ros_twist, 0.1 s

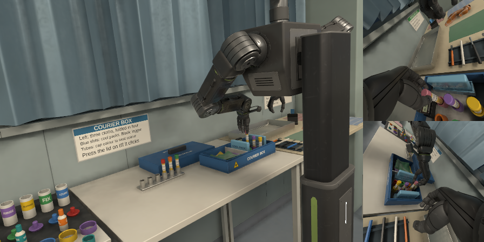R 301 -398 205, 0 1 -100, 70 72 0, 32, tips 13 17 105, 18 62 105, 4 62 105, -11 62 102, -23 63 92. L 387 -235 119, -1 -3 -100, -62 78 -2, 12, tips 13 -26 104, 17 -51 105, 3 -51 105, -11 -45 102, -23 -47 92. Base. Camera -464 921 473, 76 -63 -19, -65 -75 -10

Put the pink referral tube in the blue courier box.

right_twist: {linear: {x: 0.000, y: 0.000, z: 0.000}, angular: {x: 0.00, y: 0.00, z: 0.00}}
right_gripper: {position: 0.032}
right_thumb: {thumb_x: 0.000, thumb_y: 0.000, thumb_z: 0.000}
right_index: {index_x: 0.000, index_y: 0.000, index_z: 0.000}
right_middle: {middle_x: 0.000, middle_y: 0.000, middle_z: 0.000}
right_ring: {ring_x: 0.000, ring_y: 0.000, ring_z: 0.000}
right_little: {little_x: 0.000, little_y: 0.000, little_z: 0.000}
left_twist: {linear: {x: -0.002, y: -0.004, z: -0.024}, angular: {x: 0.00, y: 0.00, z: 0.00}}
left_gripper: {position: 0.000}
left_thumb: {thumb_x: 0.000, thumb_y: 0.000, thumb_z: 0.000}
left_index: {index_x: 0.000, index_y: 0.000, index_z: 0.000}
left_middle: {middle_x: 0.000, middle_y: 0.000, middle_z: 0.000}
left_ring: {ring_x: 0.000, ring_y: 0.000, ring_z: 0.000}
left_little: {little_x: 0.000, little_y: 0.000, little_z: 0.000}
cmd_vel: {linear: {x: 0.000, y: 0.000}, angular: {z: 0.00}}
